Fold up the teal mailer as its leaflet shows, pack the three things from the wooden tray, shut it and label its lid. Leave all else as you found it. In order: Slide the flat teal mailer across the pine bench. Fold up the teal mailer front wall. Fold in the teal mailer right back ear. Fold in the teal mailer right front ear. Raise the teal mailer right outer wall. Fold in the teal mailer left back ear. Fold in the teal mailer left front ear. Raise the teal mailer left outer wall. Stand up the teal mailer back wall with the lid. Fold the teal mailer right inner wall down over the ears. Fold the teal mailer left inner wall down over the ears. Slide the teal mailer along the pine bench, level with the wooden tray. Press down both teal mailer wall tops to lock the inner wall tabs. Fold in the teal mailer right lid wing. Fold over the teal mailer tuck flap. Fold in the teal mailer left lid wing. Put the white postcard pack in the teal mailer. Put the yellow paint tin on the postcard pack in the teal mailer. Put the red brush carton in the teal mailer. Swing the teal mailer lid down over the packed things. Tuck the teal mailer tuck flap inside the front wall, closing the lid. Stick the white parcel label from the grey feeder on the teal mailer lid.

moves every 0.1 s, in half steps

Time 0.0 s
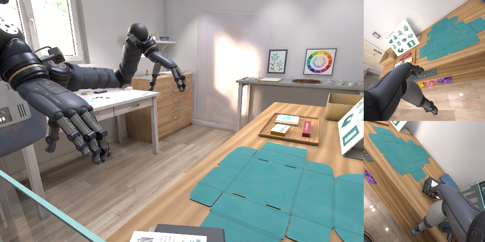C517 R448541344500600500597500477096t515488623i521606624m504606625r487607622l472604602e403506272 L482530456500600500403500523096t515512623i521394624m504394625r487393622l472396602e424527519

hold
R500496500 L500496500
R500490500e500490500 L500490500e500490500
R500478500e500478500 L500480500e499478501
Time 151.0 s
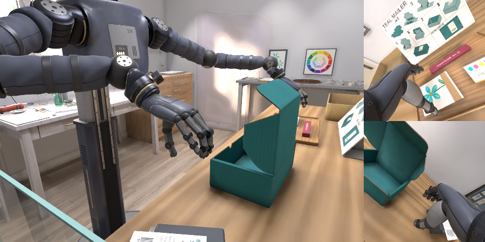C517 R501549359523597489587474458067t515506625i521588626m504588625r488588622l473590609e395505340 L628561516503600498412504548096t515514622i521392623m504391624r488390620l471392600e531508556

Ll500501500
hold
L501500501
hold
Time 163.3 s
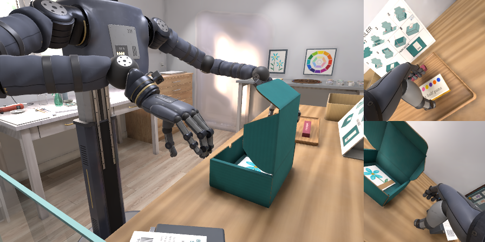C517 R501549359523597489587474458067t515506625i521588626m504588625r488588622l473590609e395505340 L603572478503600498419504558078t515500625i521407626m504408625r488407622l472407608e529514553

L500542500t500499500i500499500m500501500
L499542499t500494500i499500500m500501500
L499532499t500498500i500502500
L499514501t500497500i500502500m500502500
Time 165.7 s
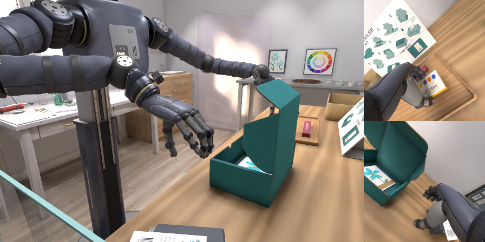C517 R501549359523597489587474458067t515506625i521588626m504588625r488588622l473590609e395505340 L603566478503600498419504558053t516491625i521423625m504423625r487423622l473426609e529514554

L489404492
L472424475
L448458453
L428486436
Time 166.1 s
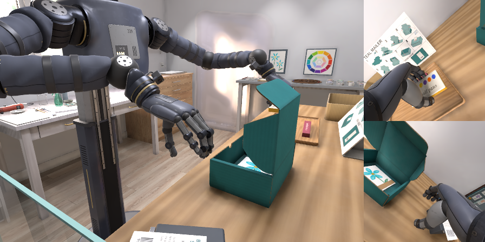C517 R501549359523597489587474458067t515506625i521588626m504588625r488588622l473590609e395505340 L595553471503600498419504558053t516491625i521423625m504423625r487423622l473426609e531510555

L418496429
L418500426
L419502422e509528458
L422502419t499482498
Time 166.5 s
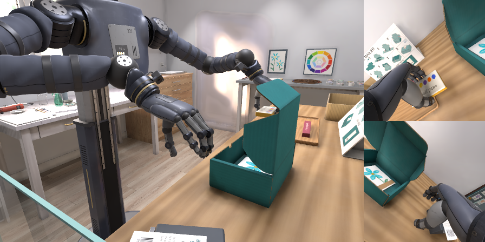C517 R501548359523597489587474458067t515506625i521588626m504588625r488588622l473590609e395505340 L577553454503600498419504558053t516491625i521423625m504423625r487423622l473426609e532516548

L427502418
L427502415
L427502415
L442502436
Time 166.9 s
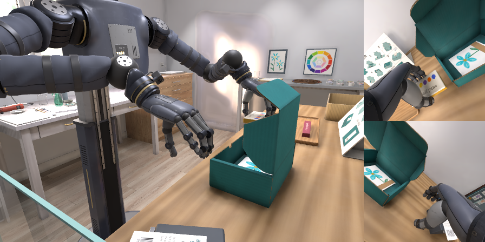C517 R501549358523597489587474458067t515506625i521588626m504588625r488588622l473590609e395505340 L561554436503600497419504558053t515491625i521423625m504423625r487423622l473426609e533524533

L473500470
L494498494500502500500
hold
hold
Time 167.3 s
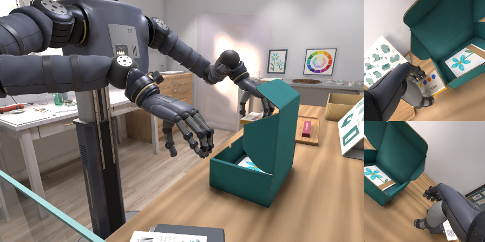C517 R501549359523597489587474458067t515506625i521588626m504588625r488588622l473590609e395504340 L559553435503600498419504559053t515491625i521423625m504423625r487423622l473426609e533526529

hold
L480500466
L460500435
L452500418e502516417
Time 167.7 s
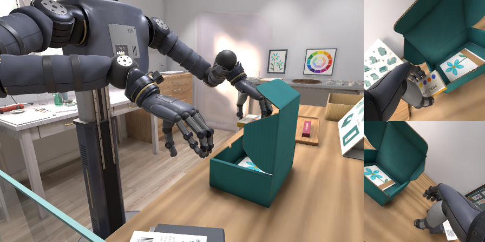C517 R501549359523597489587474458067t515506625i521588626m504588625r488588622l473590609e395504340 L554554426503600498419504559053t515491625i521423625m504423625r487423622l473426609e533528522

L453498419t498483498m501505499
L455498421
L459502422
L476506422
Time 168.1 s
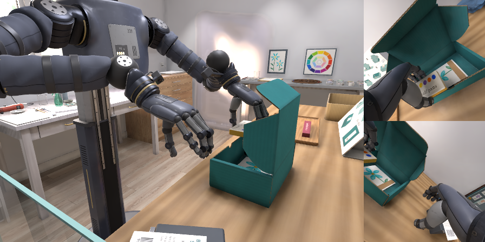C517 R501549359523597489587474458067t515506625i521588626m504588625r488588622l473590609e395505340 L545554408503600498419504559053t514491624i521423625m504423625r487423622l473426609e531530503

L496512419
L513516417
L520524421
L514548452e487498465
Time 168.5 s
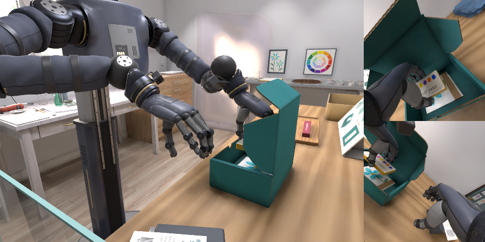C517 R501549358523597489587474458067t515506625i521588626m504588625r488588622l473590609e395505340 L547559391503600498419503559053t514491624i521423625m504423625r487423622l473426609e528529487

L506572486e486514497
L503576503t500482499r501503500e484524510
L501568504e484522507
L501548501
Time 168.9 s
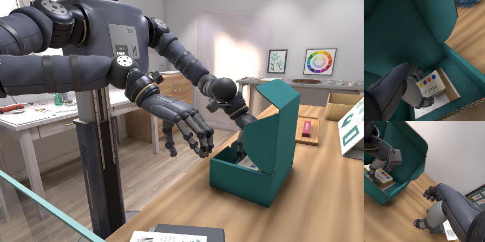C517 R501549359523597489587474458067t515506625i521588626m504588625r488588622l473590609e395505340 L548574391503600498419504559053t514491625i521423625m504423625r488422622l473426609e525533487

L499532499
L497516500
L499504501t501482498
hold
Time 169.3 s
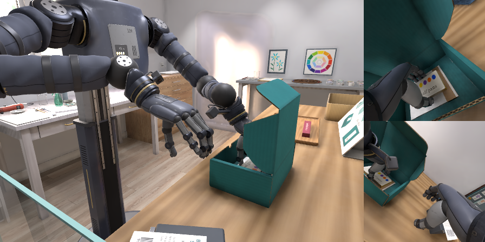C517 R501549359523597489587474458067t515506625i521588626m504588625r488588622l473590609e395505340 L548577390503600498419504559053t514491625i521423625m504423625r488422622l473426609e524534487

hold
Lt501487499i499506499m500504499r500503499
L501500501t500495500i500502500m500501500r500501500
L501496501t500501500i500499500m500499500r500499500l500499500
L500488500t500502500i500498500m500498500r500497500l500497500
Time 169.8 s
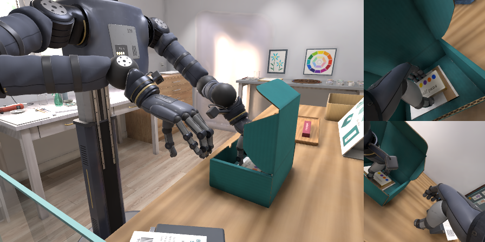C517 R501549358523597489587474458067t515506625i521588626m504588625r488588622l473590609e395505340 L548577391503600498419504559055t515492624i521422626m504422625r488422622l473426609e524534488

L499466501t500503500i500497500m500497500r500496500l500496500
L497442503t500504500i500496500m500496500r500495500l500495500
L493424510t500503500i500492500m500493500r500492500l500490500
L486416520t500499500m500494500r500494500
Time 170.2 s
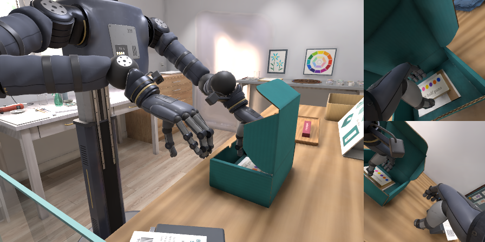C517 R501549358523597489587474458067t515506625i521588626m504588625r488588622l473590609e395505340 L547566391503600498419504559064t515496624i521417626m504417625r488416622l473418609e526532488

L479430547e523488531
L474452574e521496555
L483470590l500499500e517502574
L498482595t500499500
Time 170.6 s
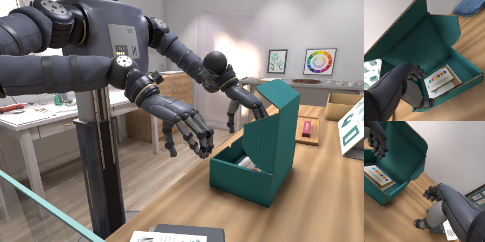C517 R501549358523597489587474458067t515506625i521588626m504588625r488588622l473590609e395505340 L543554405504600497419505559066t515494624i521413625m504413625r488412622l473413609e530530499

L527492595l500499500
L548498593l500498500
L556502591
L558502592
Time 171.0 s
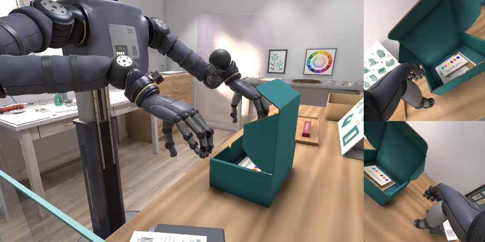C517 R501549358523597489587474458067t515506625i521588626m504588625r488588622l473590609e395505340 L551553426503600497419504559065t515494624i521413625m504413625r488412622l473410609e533529519

L559500591e504468595
L564502586e501462589
L573506574500498500500
L585508562500496500500
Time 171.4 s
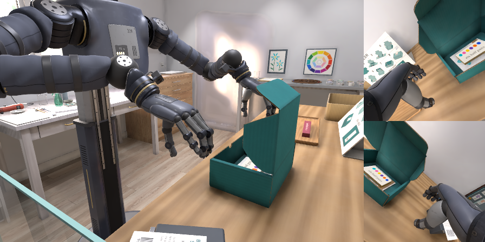C517 R501549359523597489587474458067t515506625i521588626m504588625r488588622l473590609e395505340 L566553444503600498419504559065t515494624i521413625m504413625r488412622l473410609e533522538

L590510554500496500500
L593512551500496500500
L593512551500494500500
L593510554
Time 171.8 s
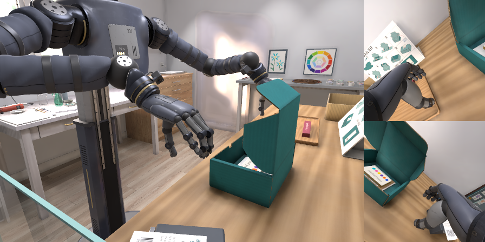C517 R501549359523597489587474458067t515506625i521588626m504588625r488588622l473590609e395505340 L586556455503600498417504556065t515494624i521413625m504413625r488412622l473410609e533517544

L595510552501496499500
L593510551501496499500
L592510550499494499500
L593510551
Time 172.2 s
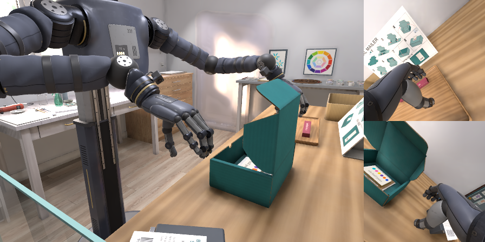C517 R501549359523597489587474458067t515506625i521588626m504588625r488588622l473590609e395505340 L606558467503600498415504553065t515494624i521413625m504413625r488412622l473410609e534515544

L592510552500496500500
L592512552501496499500
L593512551500496497500
L588510548499496499500
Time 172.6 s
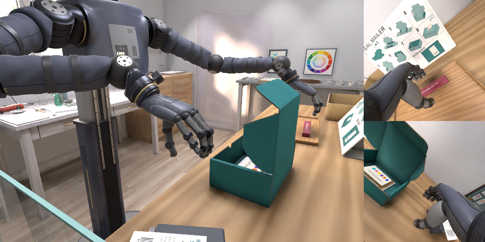C517 R501549359523597489587474458067t515506625i521588626m504588625r488588622l473590609e395505340 L627561478503600498414504551065t515494624i521413625m504413625r488412622l473410609e539513536

L552506530500496500500
L517502509501498499500
hold
hold
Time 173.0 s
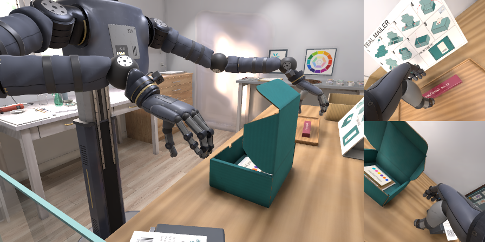C517 R501549359523597489587474458067t515506625i521588626m504588625r488588622l473590609e395505340 L634561482503600498413504550065t515494624i521413625m504413625r488412622l473410609e541512531

L499500501
hold
L500518500t500492500i500508500m500508500r500508500l500507500
L499550499t500498500i500501500m500501500r500506500l500506500
